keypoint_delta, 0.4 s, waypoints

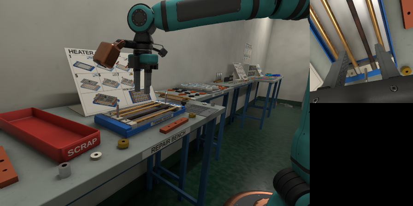R -43 94 552, 0 100 0, 69 0 -72, 44. Camera 217, 1 25 97, 100 -3 0

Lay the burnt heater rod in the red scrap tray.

R530499532496500494506499505
